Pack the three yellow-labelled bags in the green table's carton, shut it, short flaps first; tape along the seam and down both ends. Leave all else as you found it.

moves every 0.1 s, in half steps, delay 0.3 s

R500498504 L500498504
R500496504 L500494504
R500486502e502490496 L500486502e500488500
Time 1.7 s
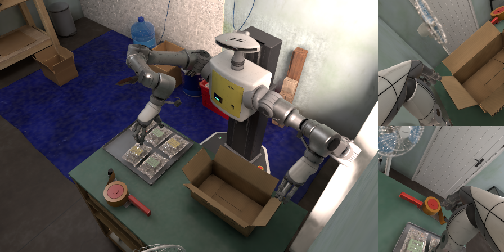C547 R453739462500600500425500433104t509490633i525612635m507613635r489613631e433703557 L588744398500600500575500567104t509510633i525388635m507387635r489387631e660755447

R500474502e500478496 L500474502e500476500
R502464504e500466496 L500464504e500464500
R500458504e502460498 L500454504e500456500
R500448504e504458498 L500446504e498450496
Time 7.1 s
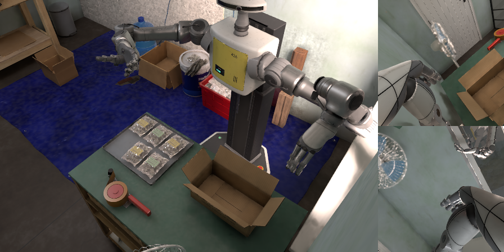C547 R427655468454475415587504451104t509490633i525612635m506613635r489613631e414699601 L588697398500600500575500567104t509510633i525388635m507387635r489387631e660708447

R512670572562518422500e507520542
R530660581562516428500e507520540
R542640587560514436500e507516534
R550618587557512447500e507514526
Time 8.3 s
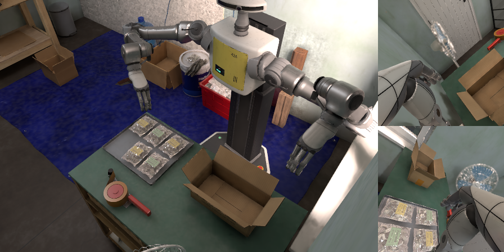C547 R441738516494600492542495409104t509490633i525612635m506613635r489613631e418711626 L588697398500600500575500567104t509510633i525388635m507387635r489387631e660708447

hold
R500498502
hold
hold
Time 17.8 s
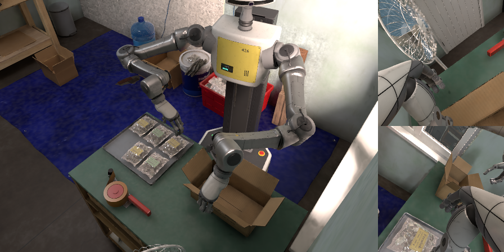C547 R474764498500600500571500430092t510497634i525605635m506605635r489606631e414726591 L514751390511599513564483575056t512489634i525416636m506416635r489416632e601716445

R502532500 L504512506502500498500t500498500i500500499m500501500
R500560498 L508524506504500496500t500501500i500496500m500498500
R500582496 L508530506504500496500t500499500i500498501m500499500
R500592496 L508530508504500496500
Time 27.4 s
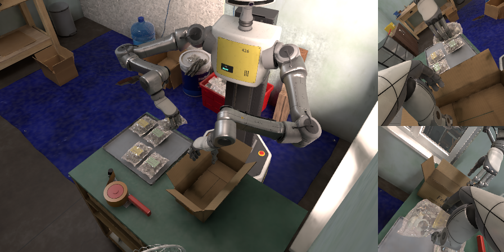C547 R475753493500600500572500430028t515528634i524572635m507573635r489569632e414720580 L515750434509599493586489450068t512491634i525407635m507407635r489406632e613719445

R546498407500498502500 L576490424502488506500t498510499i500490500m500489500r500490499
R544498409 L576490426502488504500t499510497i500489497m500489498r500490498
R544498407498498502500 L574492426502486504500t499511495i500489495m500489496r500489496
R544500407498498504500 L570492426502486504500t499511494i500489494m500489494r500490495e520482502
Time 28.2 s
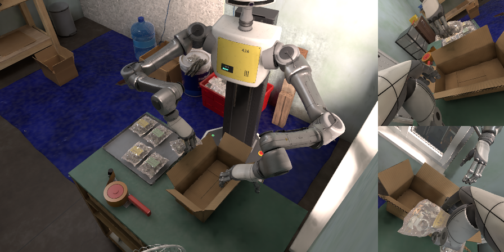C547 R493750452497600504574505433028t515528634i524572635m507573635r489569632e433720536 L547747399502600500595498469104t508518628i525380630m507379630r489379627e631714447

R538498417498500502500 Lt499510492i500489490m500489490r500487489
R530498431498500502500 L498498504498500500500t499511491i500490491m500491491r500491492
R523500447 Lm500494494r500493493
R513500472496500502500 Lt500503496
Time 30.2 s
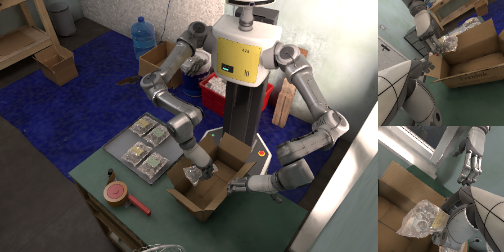C547 R506750421494600504575507434028t515528634i524572635m507573635r489569632e456714514 L554746390500600500596500474104t506539615i525357612m506357612r488357608e632713447

R500602504
R498600504
R500590504
R500578504e520532502
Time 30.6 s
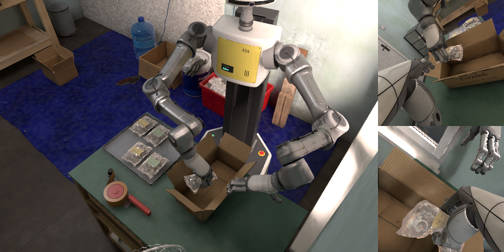C547 R506767421495600505575507434028t515528634i524572635m507573635r489569632e457723516 L554746390500600500596500474104t506539615i525357612m506357612r488357608e632713447

R500564504
R498552504
R500546504
R500542504
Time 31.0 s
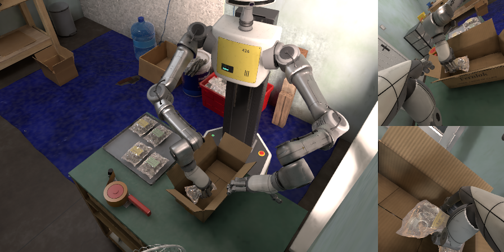C547 R506788421495600505575507434028t515528634i524572635m507573635r489569632e461733517 L554746390500600500596500474104t506539615i525357612m506357612r488357608e632713447

R500526504t499496500i501505501m500505501r500505500
R498508502t498487500i501515501m500514501r500512500
Rt497481499i500520500m500518500r500524499
Ri500516499m500515499
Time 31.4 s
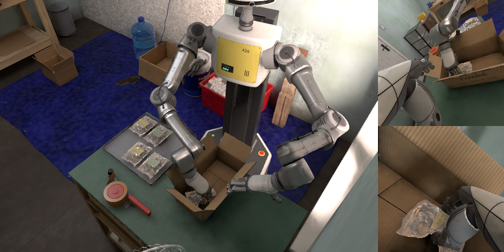C547 R506800422495600505575507434028t515528634i524572635m507573635r489569632e464739518 L554746390500600500596500474104t506539615i525357612m506357612r488357608e632713447

R500498504
Ri500503500
hold
hold
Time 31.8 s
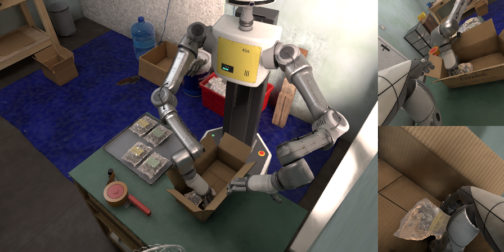C547 R506801421494600504575507434065t512510634i525592635m507592635r489592631e464739518 L554746390500600500596500474104t506539615i525357612m506357612r488357608e632713447

hold
hold
Rt500498500i500502500m500503500r500503500
Rt499497500i500503500
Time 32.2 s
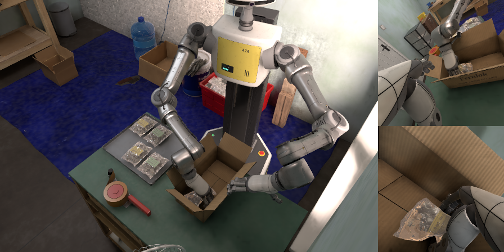C547 R506801421494600504575507434069t512509633i525594636m507593635r489594631e464739518 L554746390500600500596500474104t506539615i525357612m506357612r488357608e632713447

Rm500503500r500503500
hold
hold
hold
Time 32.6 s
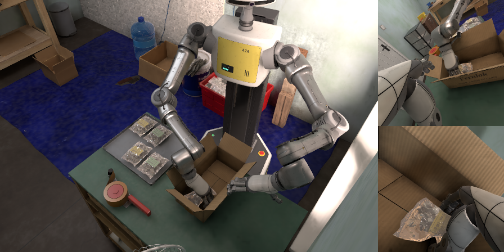C547 R506801421494600504575507434072t512507634i525595636m507595635r489596631e464739518 L554746390500600500596500474104t506539615i525357612m506357612r488357608e632713447

R500484502
R500458502
R500430504
R498410504
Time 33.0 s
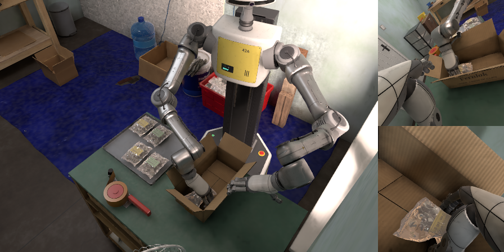C547 R506801421494600504575507434074t511506634i525597636m507597635r489597631e464739518 L554746390500600500596500474104t506539615i525357612m506357612r488357608e632713447

R500398504
R500394504
R500394504e490444484
R498394502e492438484
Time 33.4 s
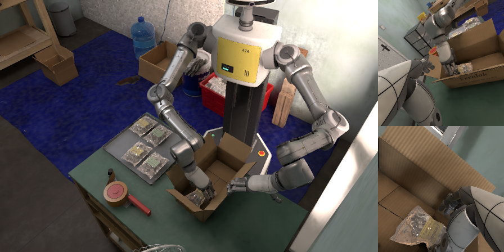C547 R506785421494600504575507434075t511506634i525597636m507597635r489597631e461734518 L554746390500600500596500474104t506539615i525357612m506357612r488357608e632713447

R488400512502498498500t500497500i500502500m500502500r500502500
R467418529t499494500i500506500m500506500r500506500
R443442545500498498500t499492500i500508500m500508500r500508500
R425474560
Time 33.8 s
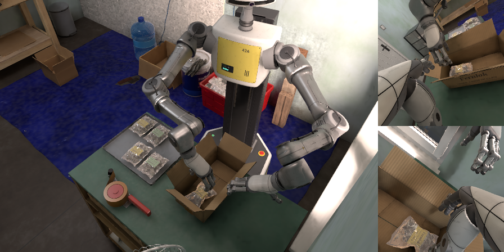C547 R506762422494600504575507434075t511506634i525597636m507597635r489597631e457722516 L554746390500600500596500474104t506539615i525357612m506357612r488357608e632713447

R418496568500498498500
R416504568500496498500
R416504568500496498500
R416506568
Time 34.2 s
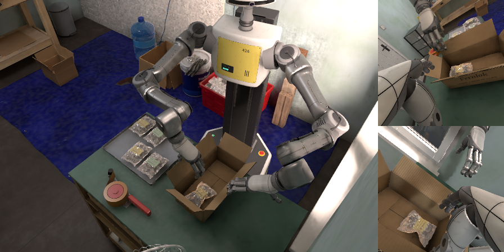C547 R493752432495600503576506435091t510498634i525605636m507604635r489605631e445717523 L554746390500600500596500474104t506539615i525357612m506357612r488357608e632713447

R416508568502498498500e448502571
R418510566500496498500
R416514566500496498500
R416518568
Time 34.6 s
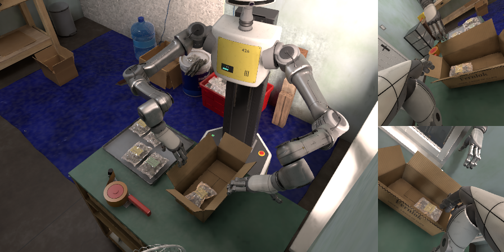C547 R475753446496600502577504436091t510497633i525605636m507605635r489605631e431720539 L554746390500600500596500474104t506539615i525357612m506357612r488357608e632713447

R418522568502498498500
R418522566500498498500
R418522566500498498500
R420522566500498498500
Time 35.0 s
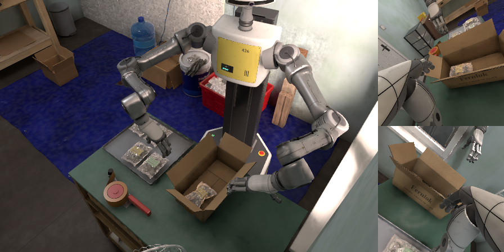C547 R458756460497600501578503438091t510497633i525605636m507605635r489605631e422721555 L554746390500600500596500474104t506539615i525357612m506357612r488357608e632713447

R422522564500498498500
R424520562500498498500
R433516554
R449512543502498500500
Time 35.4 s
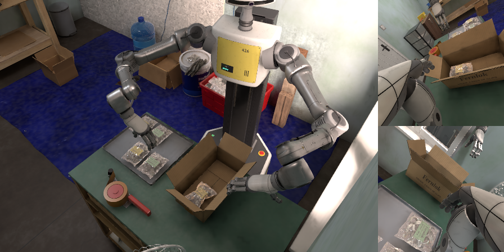C547 R440761474499600500580501439091t510497633i525605636m507605635r489605631e416722572 L554746390500600500596500474104t506539615i525357612m506357612r488357608e632713447

R467508529e496492514
R484504514
R498500504500500500500
hold
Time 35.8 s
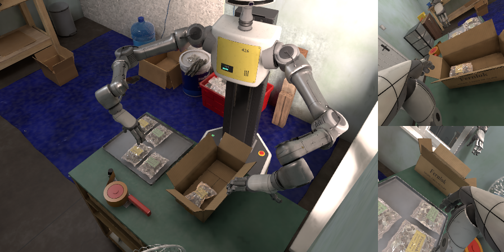C547 R427764485500600500581500441091t510497633i525605636m507605635r489605631e414721583 L554746391500600500596500474104t506539615i525357612m506357612r488357608e632713447

hold
hold
hold
R504496500
hold
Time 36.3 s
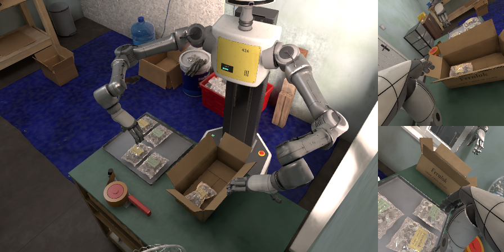C547 R426765486500600500581500441091t510497633i525605636m507605635r489605631e413720585 L554746390500600500596500474104t506539615i525357612m506357612r488357608e632713447

hold
hold
R502528502
R502560500
R502582500
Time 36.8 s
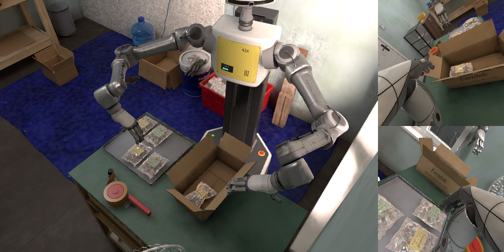C547 R426765486500600500581500441091t510497633i525605636m507605635r489605631e413720584 L554746390500600500596500474104t506539615i525357612m506357612r488357608e632713447

R500592500
R502584500
R502568500
R502556502
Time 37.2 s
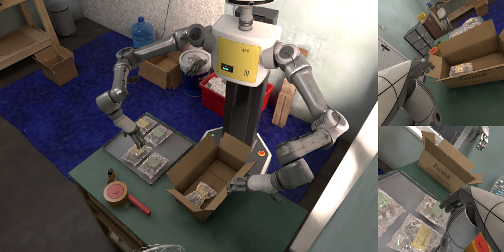C547 R426776485500600500581500441091t510497633i525605636m507605635r489605631e415726584 L554746390500600500596500474104t506539615i525357612m506357612r488357608e632713447

R502550502
R502544504
R502540502t500503500i500499500m500498500r500498500
R502524502t501506500i500495500m500494500r500494500
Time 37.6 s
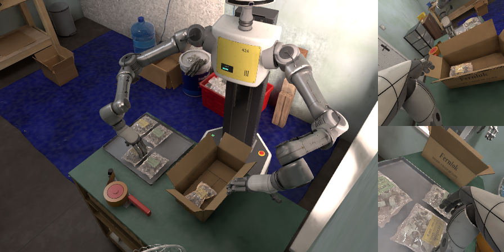C547 R426794485500600500581500441091t510497633i525605636m507605635r489605631e418736583 L554746390500600500596500474104t506539615i525357612m506357612r488357608e632713447

R502510502t502510501i500492500m500491501r500491500
Rt502511501i500490500m500489501r500490500
R500500502t502512500i500489500m500489500r500489500
Ri500495500m500495500r500495500
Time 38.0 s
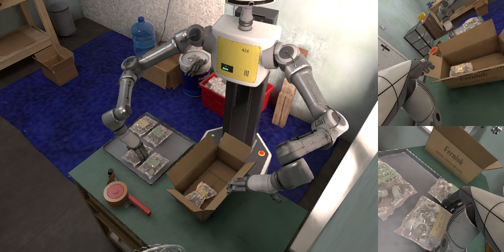C547 R426801485500600500581500441088t510499633i525603636m507603635r489603631e419738582 L554746390500600500596500474104t506539615i525357612m506357612r488357608e632713447

Rt501504500i500495500m500496500r500495500
Rt500501500i500499500m500499500r500496500
Rt500509500i500494500m500496499r500494500
Rt501518499i499490500m500494499
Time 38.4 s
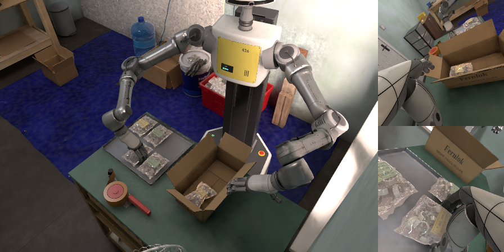C547 R426801485500600500581500441067t512509634i525593635m507591636r489592631e420739582 L554746390500600500596500474104t506539615i525357612m506357612r488357608e632713447

R502494502t502524498i499487500m500493499
R502468502t501523497i499487499m500492499r500495500e492480496
R500436502t501520497i500487498m500491499r500492500
R500410502t501516497i500488498m500490499r500490500
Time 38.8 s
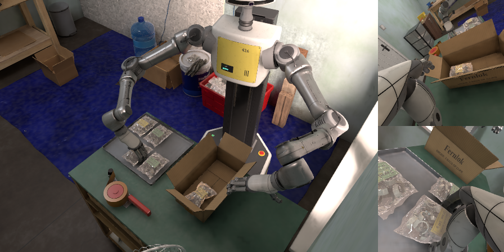C547 R426801485500600500581500441061t512512634i525590636m507589635r489589631e420739582 L554746390500600500596500474104t506539615i525357612m506357612r488357608e632713447

R502396502t500509499i500492499r500490500
R502390500t499504500i500495500m500495500r499491500
R500398502t499501500i500497500r499493500
R502416502t500501500m500497500r500494499
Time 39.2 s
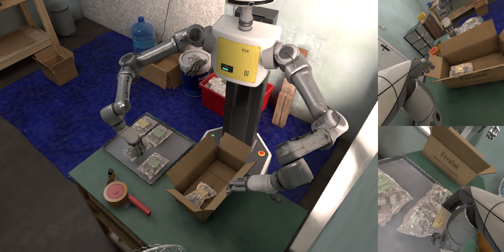C547 R426790485500600500581500441035t515528633i524579635m507580634r489583632e417732584 L554746390500600500596500474104t506539615i525357612m506357612r488357608e632713447

R502438502t500502500i501498500r500494499
R502464500t500502500i501499500m500498500
hold
Rt500502499
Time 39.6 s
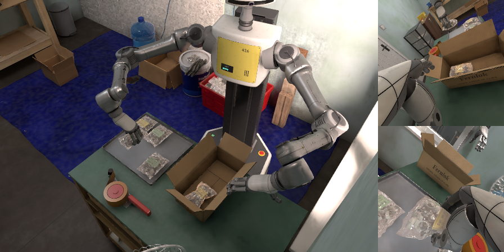C547 R426769485500600500581500441035t514525634i524577635m507576635r488576632e414723584 L554746390500600500596500474104t506539615i525357612m506357612r488357608e632713447

R500498502
hold
Rt500503500
hold
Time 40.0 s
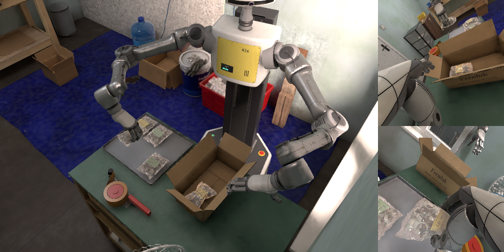C547 R426765485500600500580500441037t514523634i525577635m507575635r488574632e414721584 L554746390500600500596500474104t506539615i525357612m506357612r488357608e632713447

hold
R502478502
R502450502
R516432498
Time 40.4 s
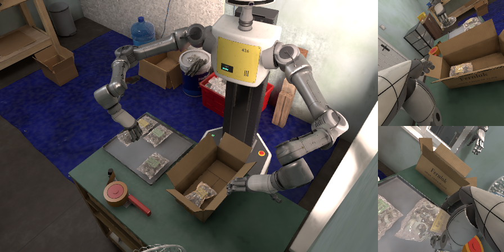C547 R426765485500600500581500441038t514522634i525577635m507575635r488573632e414721584 L554746390500600500596500474104t506539615i525357612m506357612r488357608e632713447

R538428491e497470478
R562444480500502502500e501480468
R583474472502502502500e507498460
R595494470e511510452
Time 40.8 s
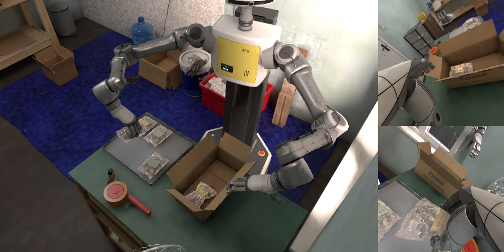C547 R427756485500600500581500441038t514522634i525577635m507575635r488573632e413718583 L554746390500600500596500474104t506539615i525357612m506357612r488357608e632713447

R599500470500502500500e513512450
R599498470500504500500
R597498470
R597498470500502502500
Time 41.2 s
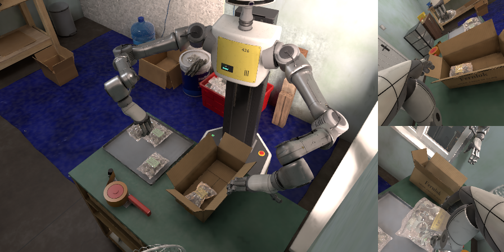C547 R444749479499600501580502440038t514522634i525577635m507575635r488573632e414715576 L554746390500600500596500474104t506539615i525357612m506357612r488357608e632713447

R597500470
R597498470500502500500
R597498472500502500500
R595498472500502502500
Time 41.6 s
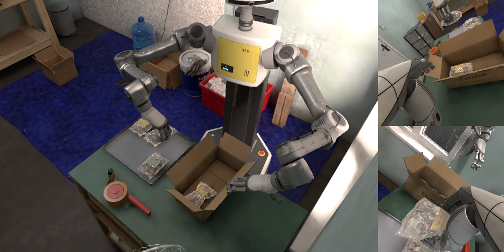C547 R465750472498600502579503438038t514522634i525577635m507575635r488573632e417718564 L554746390500600500596500474104t506539615i525357612m506357612r488357608e632713447

R595498470
R597498470498502500500
R597498470498504500500
R595498472500502502500
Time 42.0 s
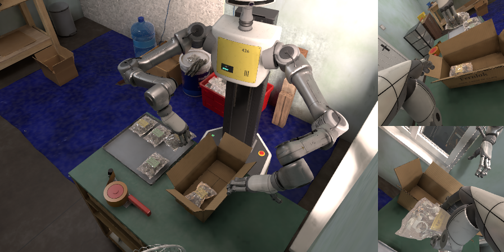C547 R486750464497600504577505437038t514522634i525577635m507575635r488573632e424720550 L554746390500600500596500474104t506539615i525357612m506357612r488357608e632713447

R595498472500502502500
R593498472
R587498474500502500500
R571498478500502500500
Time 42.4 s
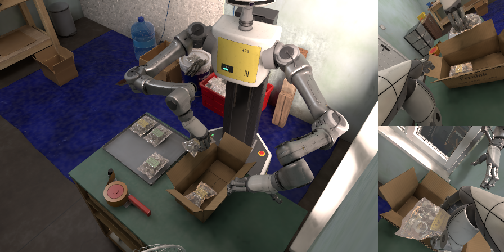C547 R507750457495600504576506436038t514522634i525577635m507575635r488573632e435721534 L554746390500600500596500474104t506539615i525357612m506357612r488357608e632713447

R556498485
R532498491
hold
hold
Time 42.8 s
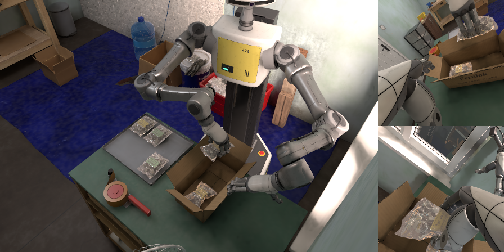C547 R526750450495600505575508435038t514522634i525577635m507575635r488573632e448721522 L554746390500600500596500474104t506539615i525357612m506357612r488357608e632713447

hold
hold
hold
R498498504
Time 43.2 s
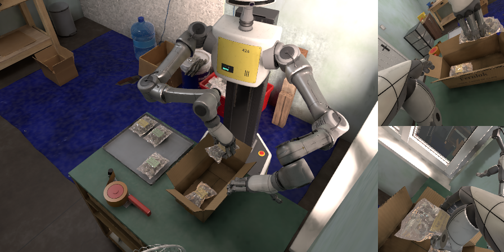C547 R530750449495600505575507435038t514522634i525577635m507575635r488573632e451721519 L554746390500600500596500474104t506539615i525357612m506357612r488357608e632713447

hold
R498496504
hold
hold
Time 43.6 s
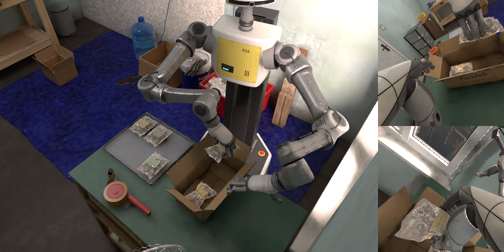C547 R530750449495600505575507435038t514522634i525577635m507575635r488573632e451721519 L554746390500600500596500474104t506539615i525357612m506357612r488357608e632713447

R500526504
R498558504
R498582504
R498594502
R500602502
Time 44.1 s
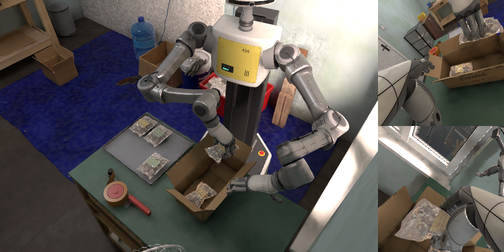C547 R530753449495600505575507435038t514522634i525577635m507575635r488573632e451722520 L554746390500600500596500474104t506539615i525357612m506357612r488357608e632713447

R500600504
R498592504
R498580504
R498564504
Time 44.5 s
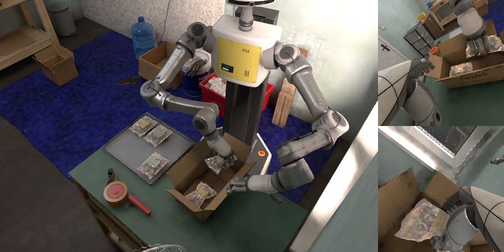C547 R530773449495600505575507435038t514522634i525577635m507575635r488573632e452734524 L554746390500600500596500474104t506539615i525357612m506357612r488357608e632713447

R500554504498502500500
R500546502
R500542502t500502499i500500501
R500526502t500499500i500504501m500504501r500503500
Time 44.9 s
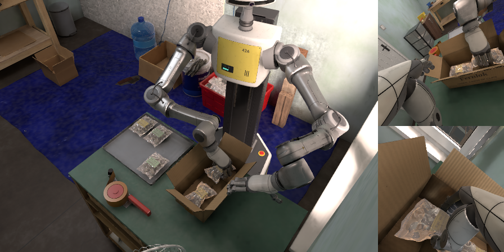C547 R530793449495600505575507434038t514522634i525577635m507575635r488573632e455746528 L554746390500600500596500474104t506539615i525357612m506357612r488357608e632713447

R498510504t499492500i500511500m500513501r500513500
Rt498488500i500514499m500518500r500517500
Rt498488499i500512499r500514500
R500498502t499493500r500510500
